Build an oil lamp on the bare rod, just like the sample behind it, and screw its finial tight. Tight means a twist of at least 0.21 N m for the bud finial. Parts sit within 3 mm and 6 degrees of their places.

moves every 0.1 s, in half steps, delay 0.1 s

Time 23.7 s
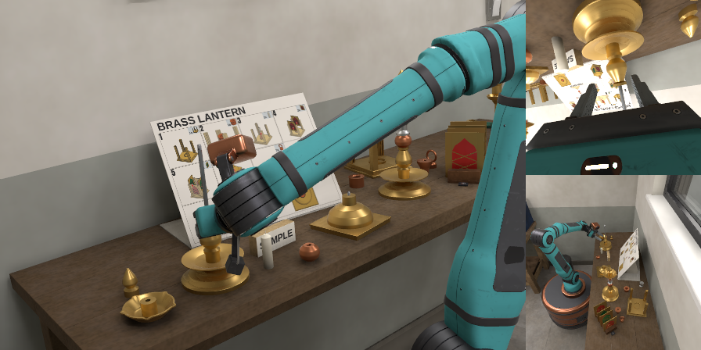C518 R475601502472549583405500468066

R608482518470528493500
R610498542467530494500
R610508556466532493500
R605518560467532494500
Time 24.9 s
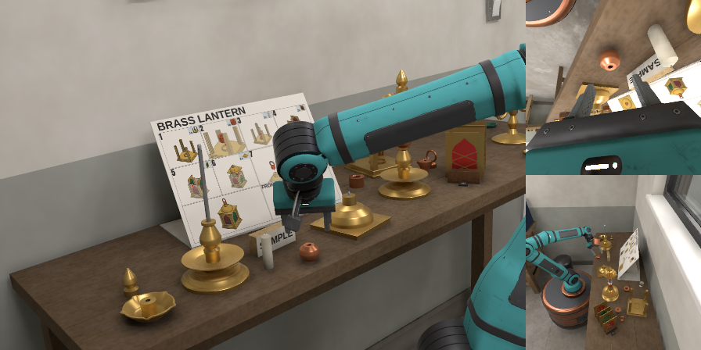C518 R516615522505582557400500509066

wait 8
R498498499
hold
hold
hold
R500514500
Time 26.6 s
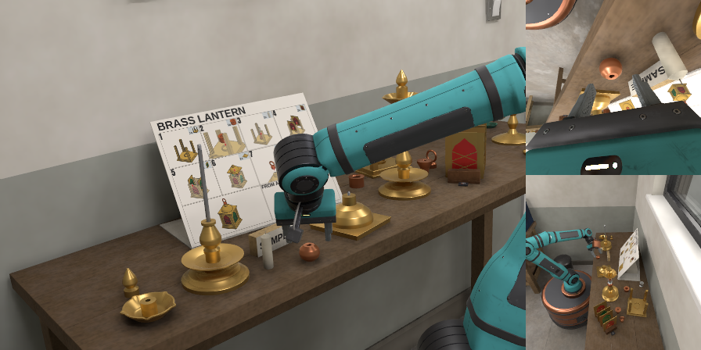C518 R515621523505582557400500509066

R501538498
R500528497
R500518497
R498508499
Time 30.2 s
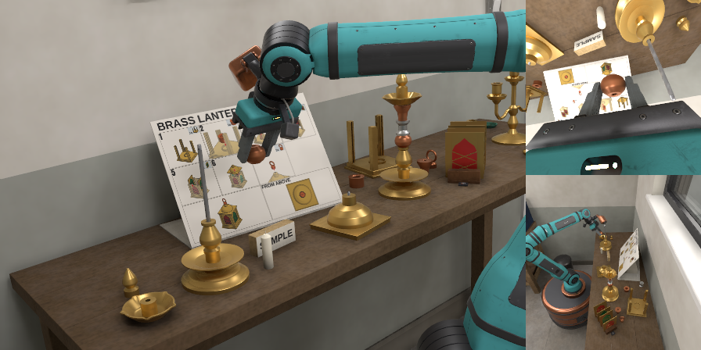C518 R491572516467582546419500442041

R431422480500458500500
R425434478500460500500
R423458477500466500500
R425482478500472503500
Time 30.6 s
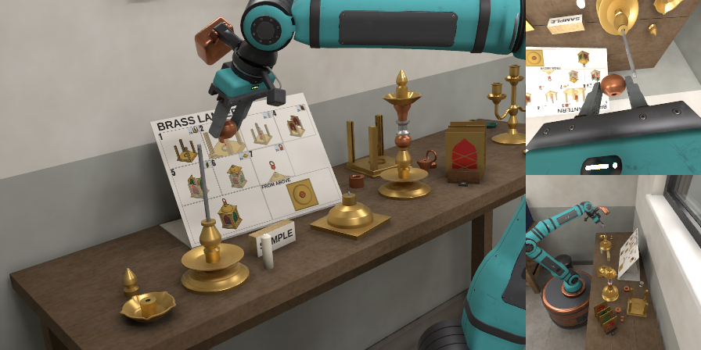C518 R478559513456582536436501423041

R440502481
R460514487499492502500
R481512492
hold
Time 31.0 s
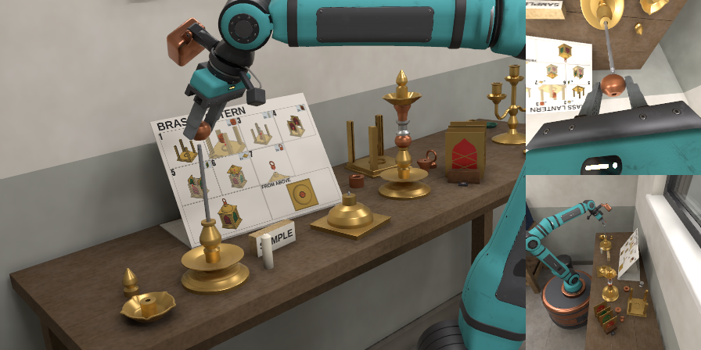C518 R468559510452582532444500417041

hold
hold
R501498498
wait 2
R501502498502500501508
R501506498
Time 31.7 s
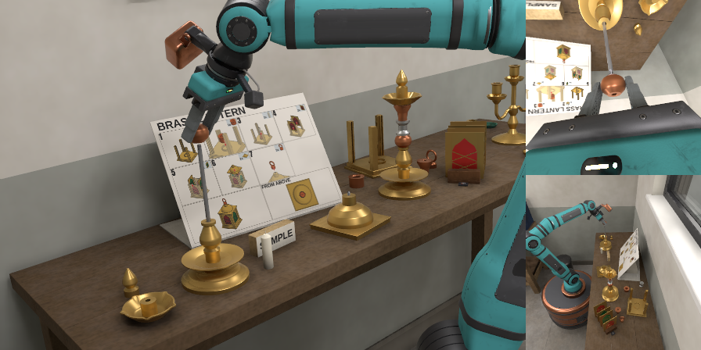C518 R467560510452582531444500417041

R501510498
R501512498
R501518498
R501528498
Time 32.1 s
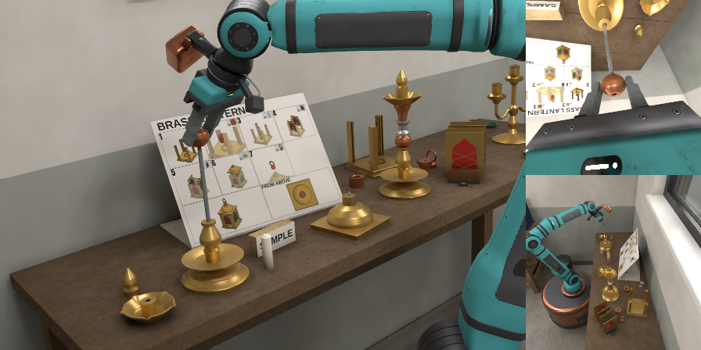C518 R467562510452582532444500417042

R501538498504500505500
R501544498508500513500
R501540498515500523500
R500536500521500532500
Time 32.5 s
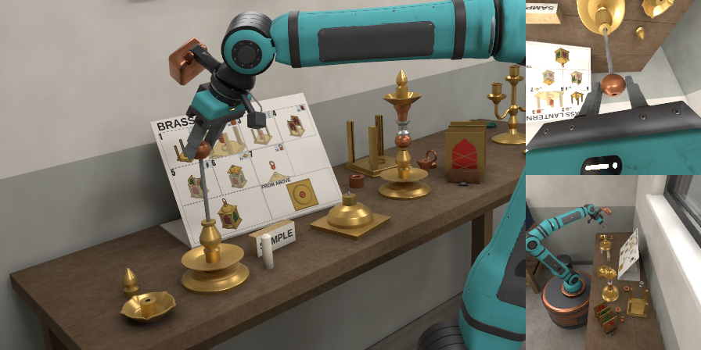C518 R467568510450580534444500417042

R500530500525500537500
R500530500525500537500
R501534498523500533500
R501542498519500526500
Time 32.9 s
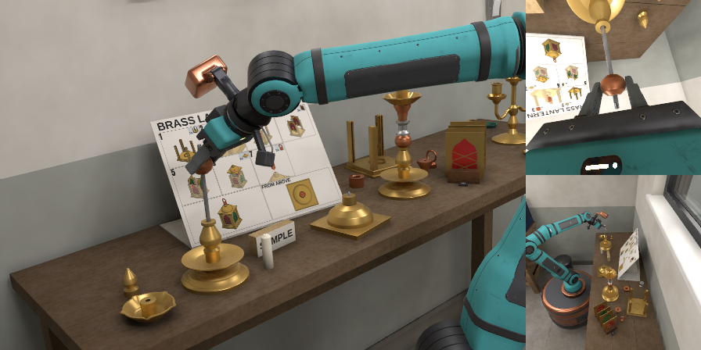C518 R467575510435562544444500417042

R502560497511500515500
R501574498
R501578498
R501570498500500500500
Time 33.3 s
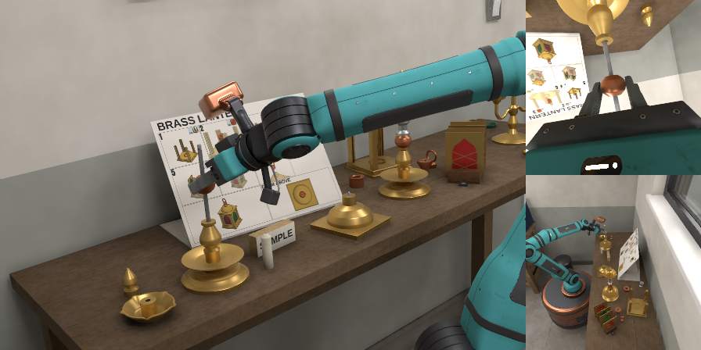C518 R467583510428550548444500417041

R501554498
R501538498
R501520498
hold
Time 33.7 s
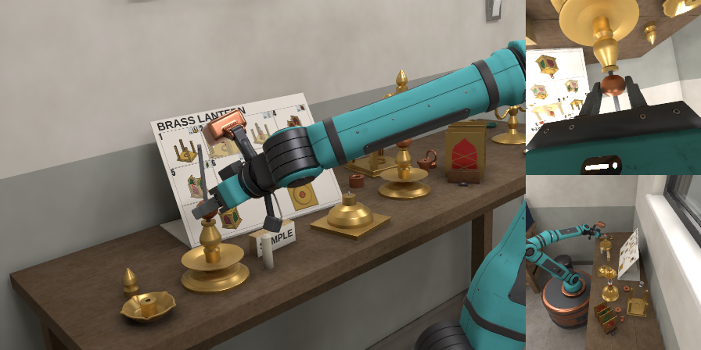C518 R467596510428550548444500417041

hold
hold
R501498498500500500519
hold
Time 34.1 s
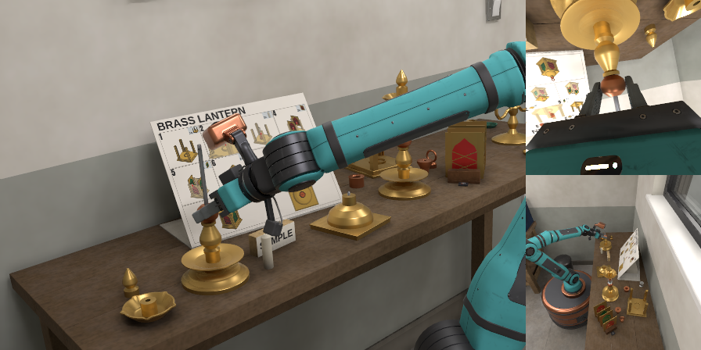C518 R467597510428550548444500417041

hold
hold
R506494495
R517482487
R533466482500498500500
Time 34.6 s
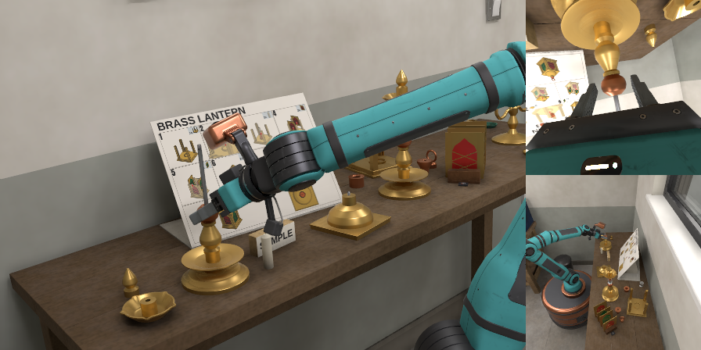C518 R467597510428550548444500417060

R547450479498496499500
R556444491498494496494
R557446509496490495500
R553456526496486492500
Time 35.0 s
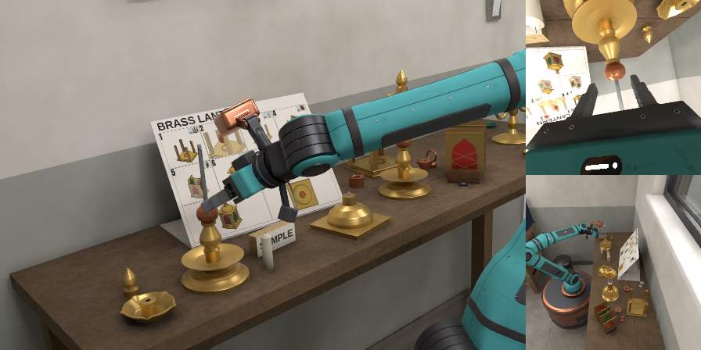C518 R475590507427551546446500416054

R544462534497486493500
R537468538497486493500
R530476541497488493500
R527478544496488495500
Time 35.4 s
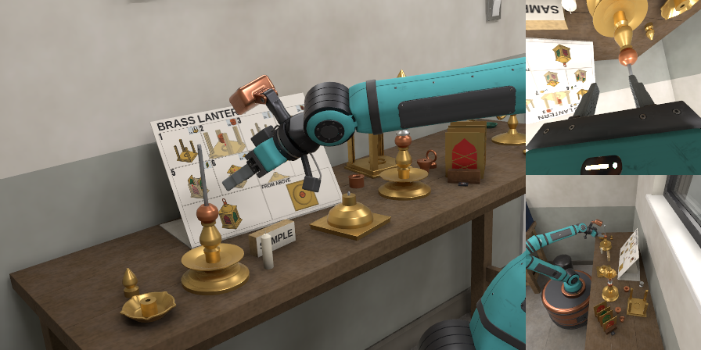C518 R483583513426555539453500412054

R526478546496488495500
R527480549499488494500
R527482549499488492500
R527480551499488492500
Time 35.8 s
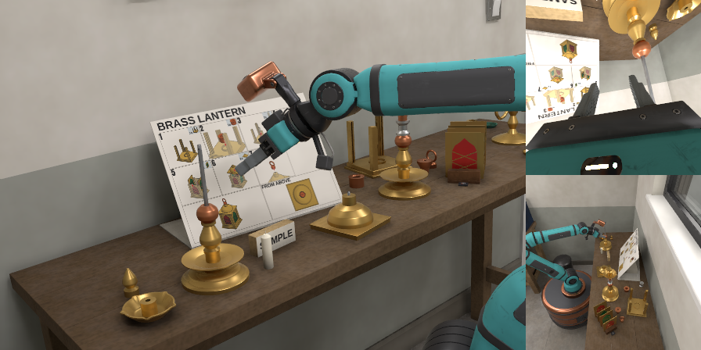C518 R488579521425558532460499408054

R528480554497486493500
R531480556497484493500
R531480559499484492500
R534480566499484492500
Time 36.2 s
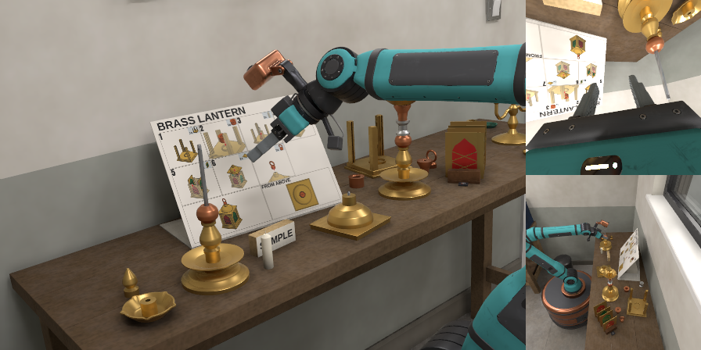C518 R494575531425562524469499405054

R538480571498482489500
R542480579498480489500
R548478591498478486500
R556476601498476486500
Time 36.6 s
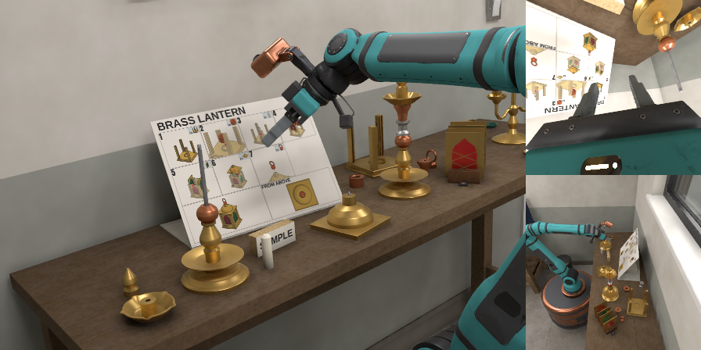C518 R500572543427566515480500402054

R560478609497474483500
R563482611499474484500
R563484611500474483500
R564488610500474483500
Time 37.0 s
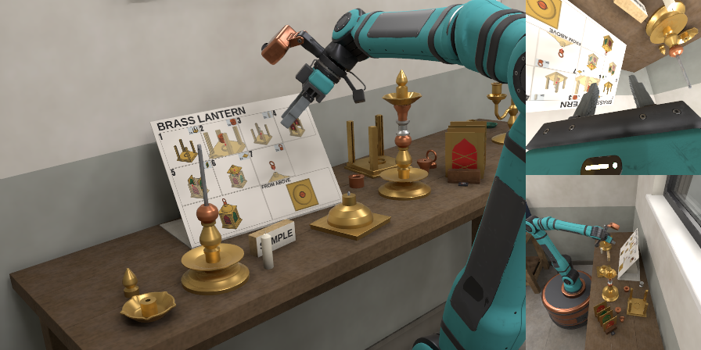C518 R511567562431572503495500400054

R564488610500474483500
R563492611500474483500
R563494611502474484500
R563496611502474484500
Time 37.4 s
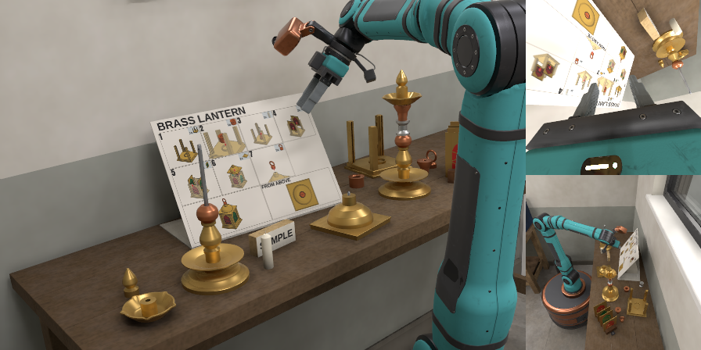C518 R522565582438578493512500401054

R563498611503474485500
R562502613503474485500
R557510612503474485500
R551520615503474485500
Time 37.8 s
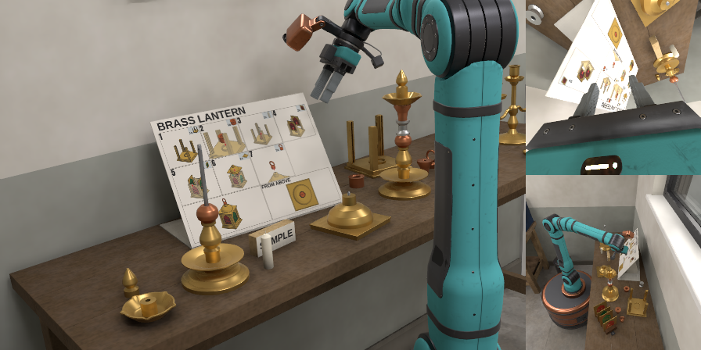C518 R533565603447583485528500404054

R536536614505474486500
R523552612505472486500
R511564609507472487500
R502572604507472487500
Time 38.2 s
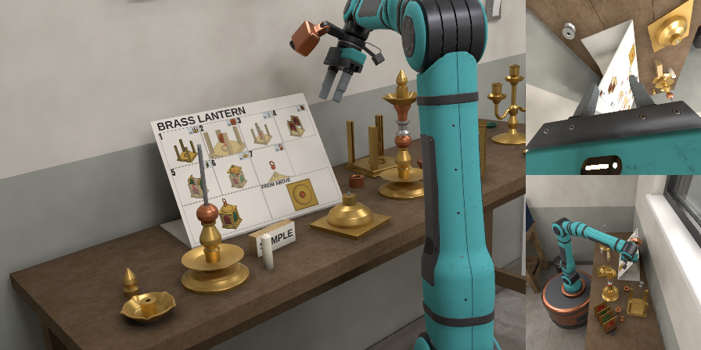C518 R540569621456587480541500409054

R494578599509472487500
R489584591509474487500
R484588577509476487500
R482588563509480487500
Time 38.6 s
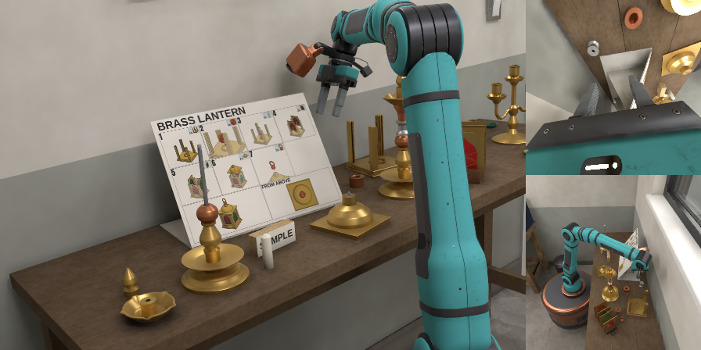C518 R540585643468592477559500419054

R481580543511482488500
R483568527510486490500
R486556512509490491500
R485550504506492495500
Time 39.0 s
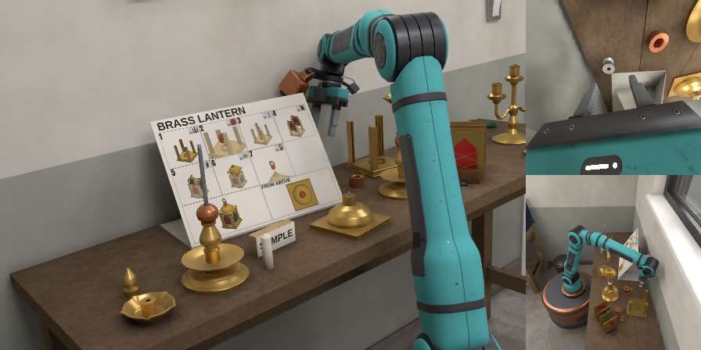C518 R538599652477595478567499426054

R483546496505494496500
R484542491505496496500
R484536488
R487528488
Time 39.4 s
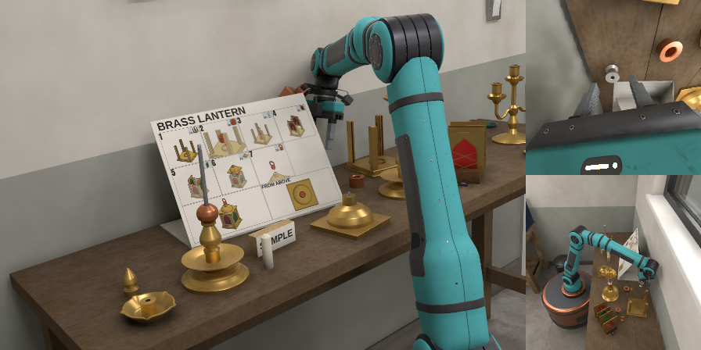C518 R535609653481596481571500430054

R491516491
R496506495
hold
hold
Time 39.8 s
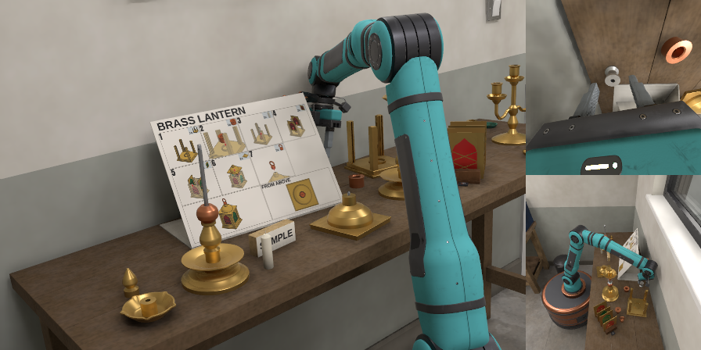C518 R533613651482597481571500430054

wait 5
R498496496
hold
hold
hold
R495508494
R487520488
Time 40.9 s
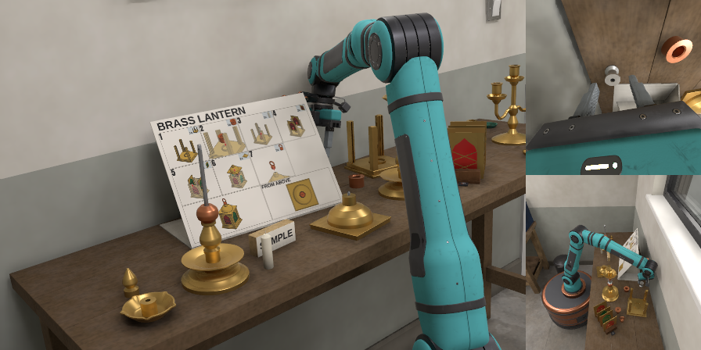C518 R533613651482597481571500430054

R480532483
R478536482
R482534484
R485530487
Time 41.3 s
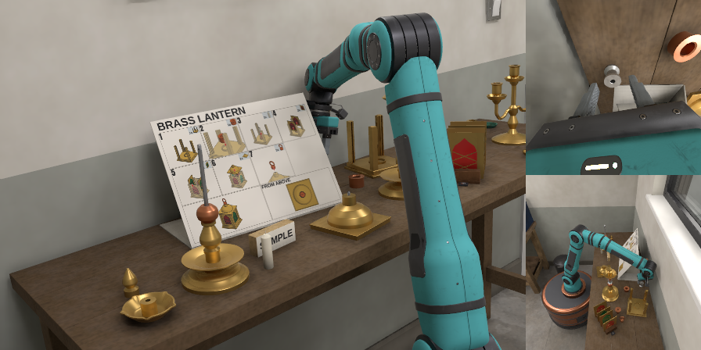C518 R530618649482597481571500430054

R488522489
R490514493
R493506495
hold
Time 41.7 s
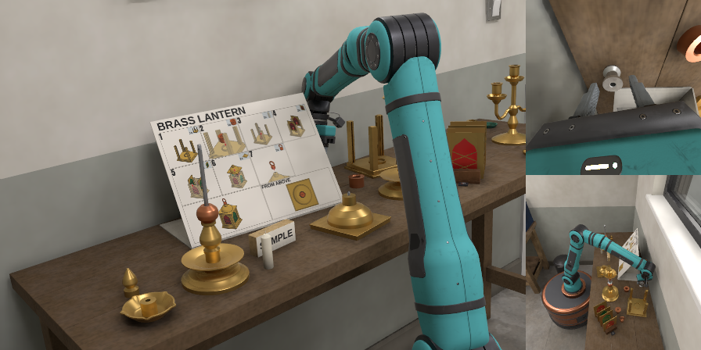C518 R528623647482597481571500430054

R500498497
R500498497500500500460
R500498497500500500460
R500498497500500500460
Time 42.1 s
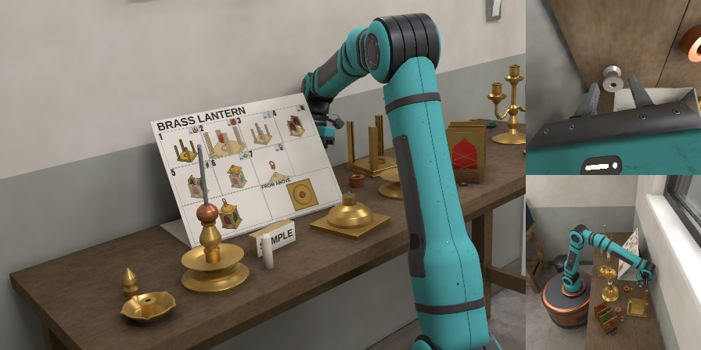C518 R527624647482597481571500430042

R500498497500500500490
R500498497500500500490
R500498497500500500490
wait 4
R501482498
R504466501
R511454505
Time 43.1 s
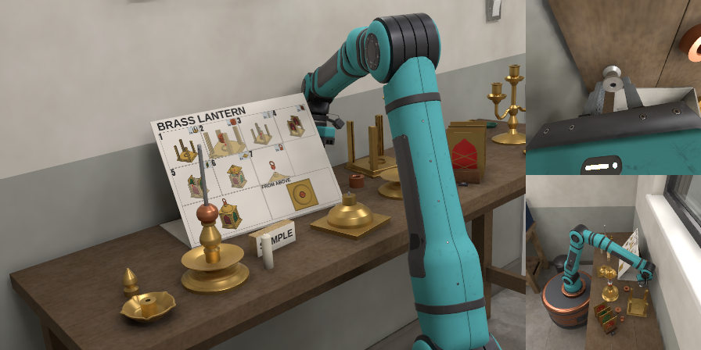C518 R527624647482597481571500430033

R519456511
R527462517
R534468522
R540472523
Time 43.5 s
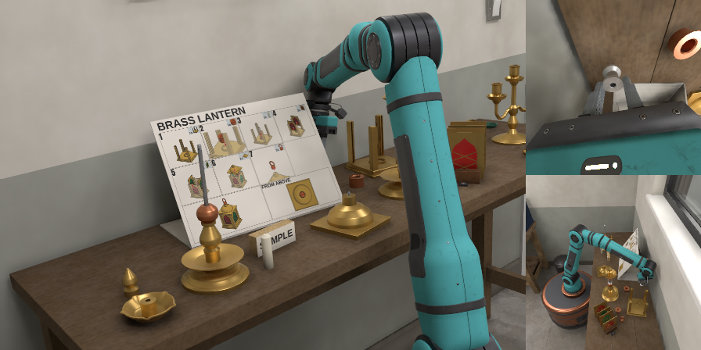C518 R530617649482597481571500430033

R544472524500502500500
R550468523
R557458521500504500500
R559438510501506498500
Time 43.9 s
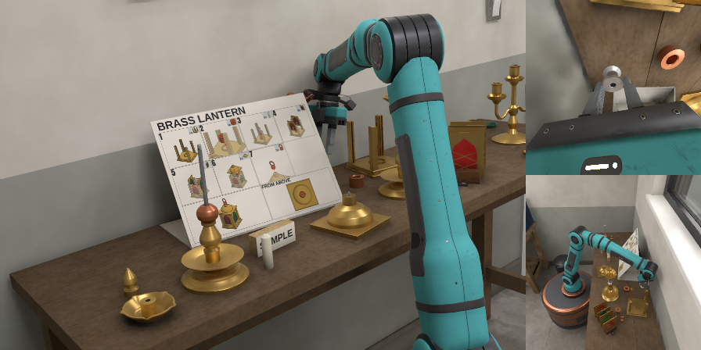C518 R538612654481596481570500429033

R559416500501510498500
R544394483501512498500
R526384467500514500500
R504386446500512500500
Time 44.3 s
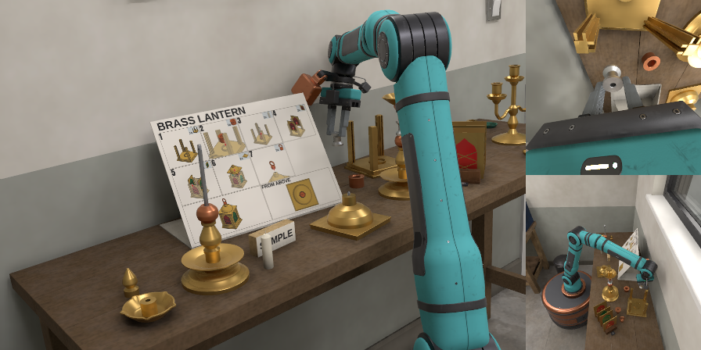C518 R548601655481597482567500426033

R489396426500512500500
R477410408500508500500
R473420397500506500500
R469430389
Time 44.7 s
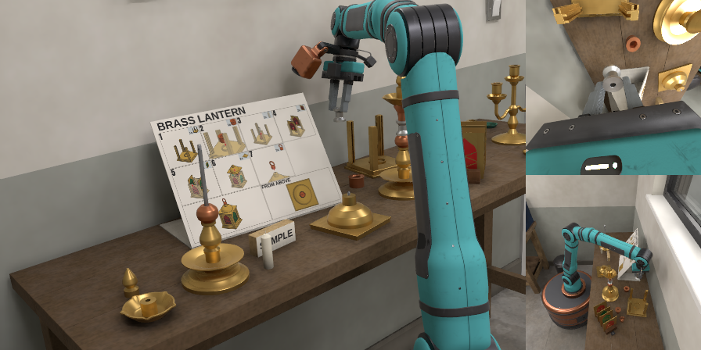C518 R549582646480597484561500421033

R465438387500504500500
R458444387
R453448387500504500500
R444454389
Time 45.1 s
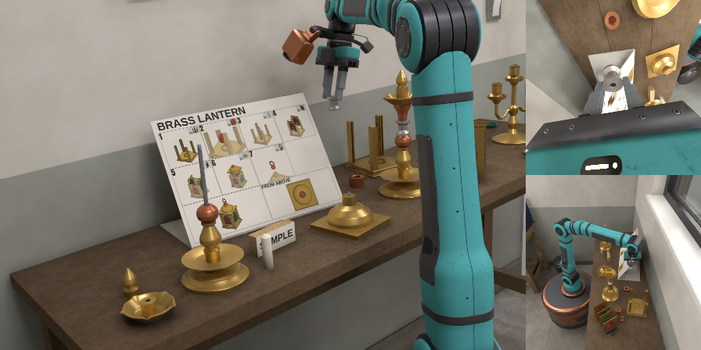C518 R542569624479597485559500419033

R437460389499504502500
R433464391499504502500
R430468391499504502500
R428468394500504500500
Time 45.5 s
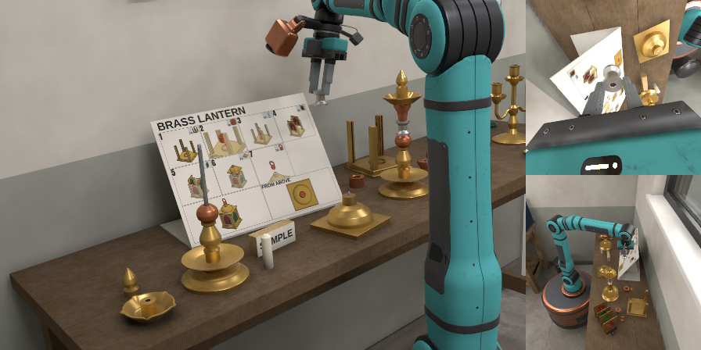C518 R531562604479597485557500418033

R426472393500504500500
R425472395499504502500
R425474392499504502500
R423476394499504502500
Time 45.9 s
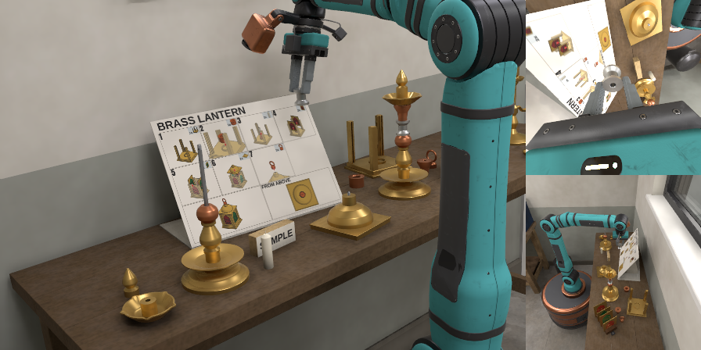C518 R518557584479597486555500416033

R423478394499506502500
R425480392500506503500
R426482393500506503500
R425482392
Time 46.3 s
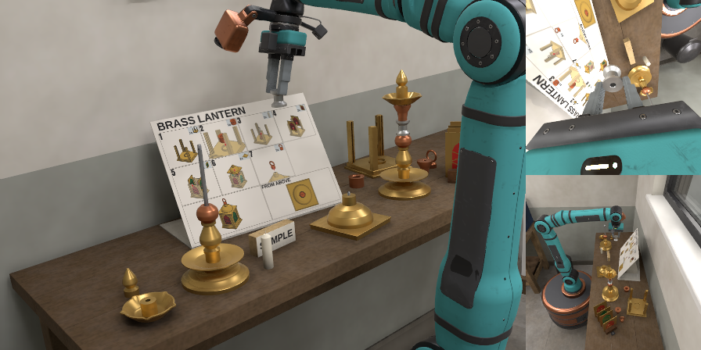C518 R505553565479597486552499415033

R425482392499504502500
R425486392499506502500
R425488392499506502500
R426490391499506502500
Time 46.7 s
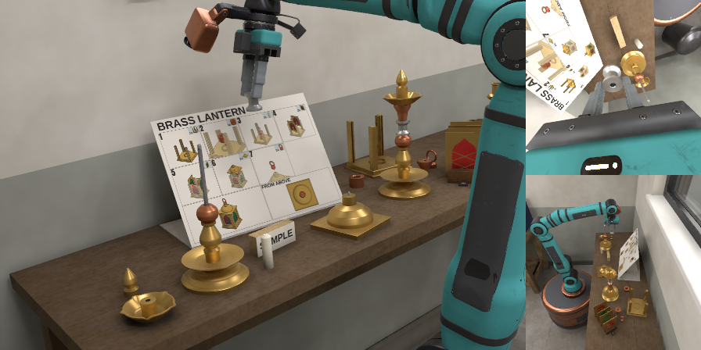C518 R491551546478597488549500413033

R426490391499506502500
R429498393
R431506397498504503500
R440516405498504503500
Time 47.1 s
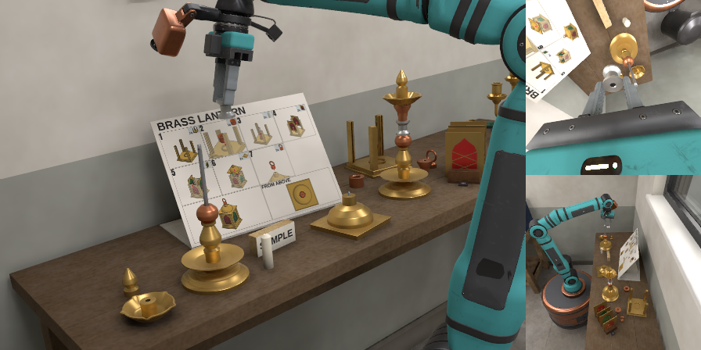C518 R478550527478597489546500411033

R450520415
R466522434
R478520455
R489514477
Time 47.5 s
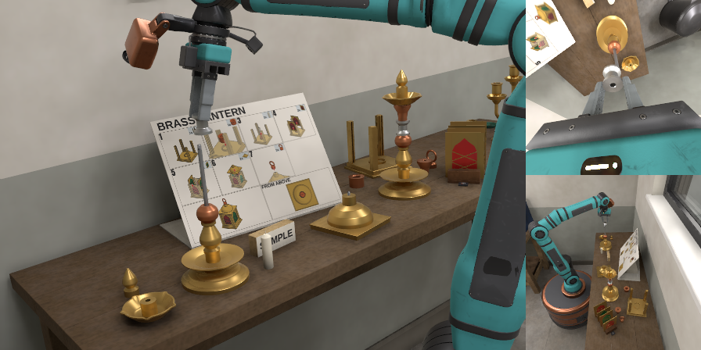C518 R469553511477597489544500410033

hold
hold
hold
hold
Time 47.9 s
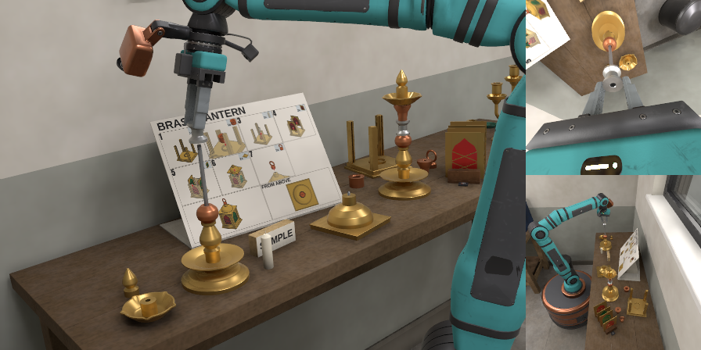C518 R467555508476596488544500410033

hold
hold
hold
hold
R506498499
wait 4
R501502498500500500508
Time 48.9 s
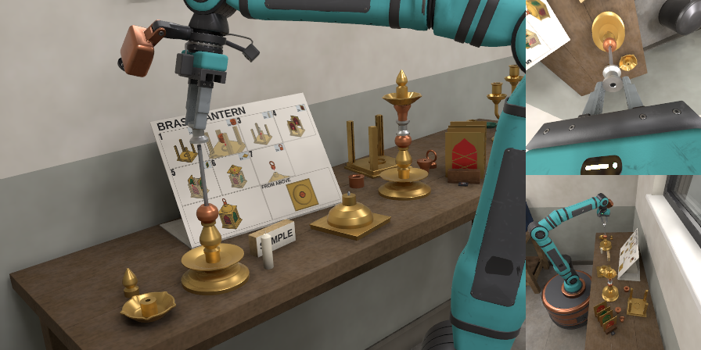C518 R468556508477596488544500410033

R500506497
R500508497
R501510498
R503516500
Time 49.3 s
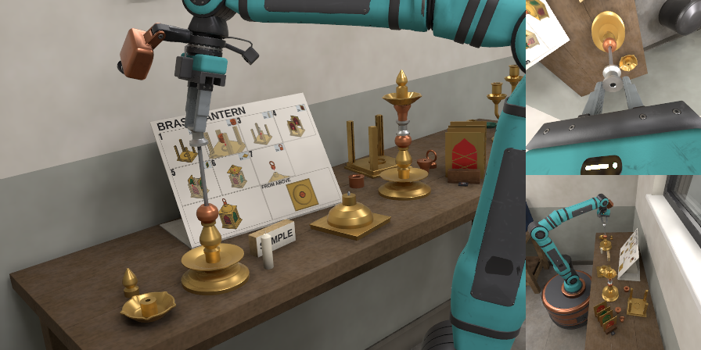C518 R467557508477596488544500410034

R503522500
R501532498
R501542498
R502548497499500504500
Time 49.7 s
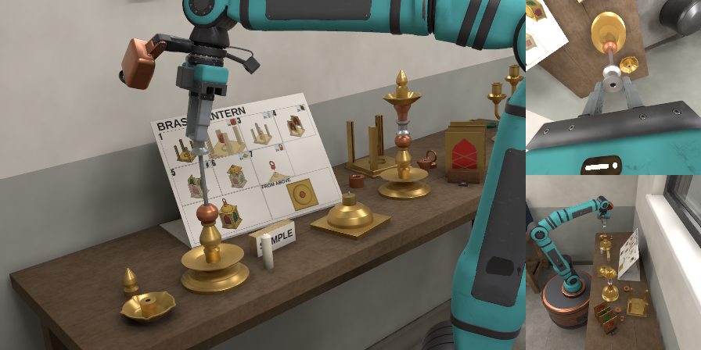C518 R467562508477596488544500410034

R502548497496500509500
R504546498494500515500
R503544500492502519500
R501544498492500519500
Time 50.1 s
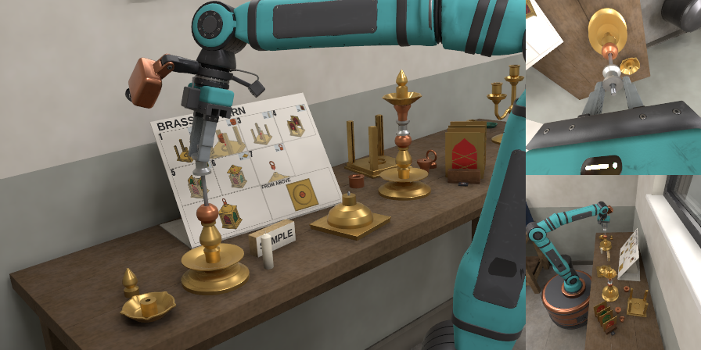C518 R467571508471594485544500410034

R501546498491500516500
R501546498495500511500
R501546498
R501540498
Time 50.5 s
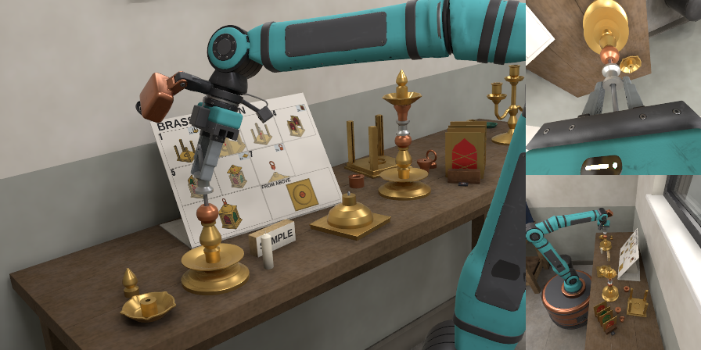C518 R467580508462591481544500410034

R503530500
R503516500
hold
hold
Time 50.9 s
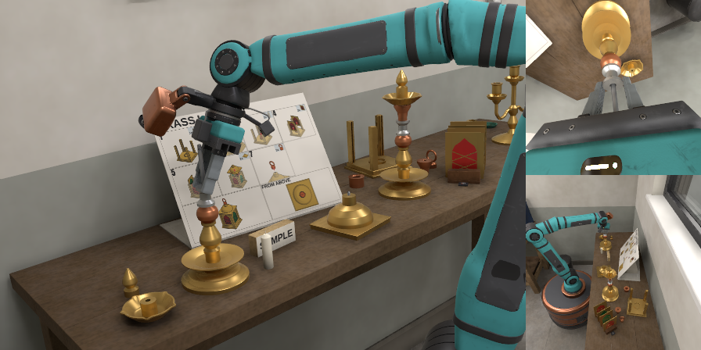C518 R467586508462590481544500410034

hold
R501498498500500500520
hold
hold
hold
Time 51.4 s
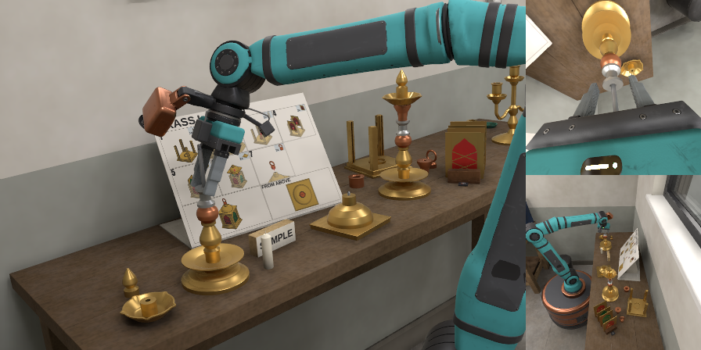C518 R467586508462591481544500410054

R501488498
R501470498
R506450502
R513436507
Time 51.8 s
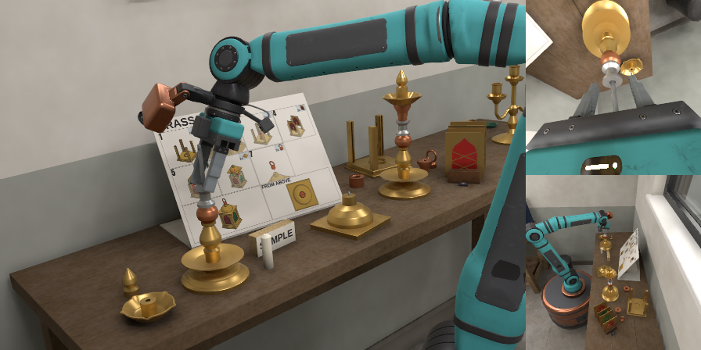C518 R467583508462591481544500410054

R529434518501502498504
R549442535502506497500
R568456556502508497500
R580466577503510495500
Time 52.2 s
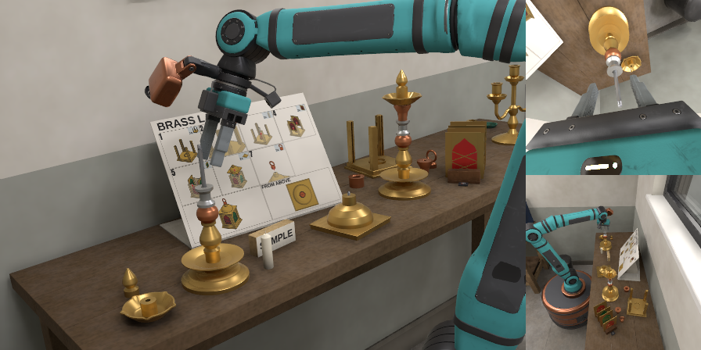C518 R473572513463591482542500409058

R586476593502512494500
R587484602503514492500
R586488603503514492500
R585490605503514492500
